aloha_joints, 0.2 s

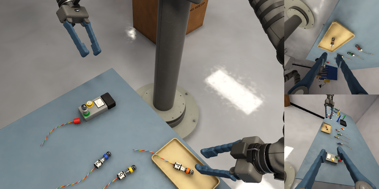R joints 30 33 -28 123 -134 78 108, 511 -33 209, 36 79 -50, 86 -7 50, 41. L joints 59 53 -43 51 -116 115 -127, 601 458 130, 11 -63 -77, 99 17 0, 33. Camera 915 471 786, -49 -35 -80, -58 81 0
[1.022, 0.933, -0.744, 0.893, -2.025, 2.011, -2.212, 0.27, 0.521, 0.584, -0.488, 2.141, -2.340, 1.366, 1.892, 0.33]

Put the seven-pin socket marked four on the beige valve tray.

[1.030, 0.936, -0.749, 0.889, -2.026, 2.022, -2.218, 0.27, 0.521, 0.584, -0.488, 2.141, -2.341, 1.366, 1.892, 0.33]
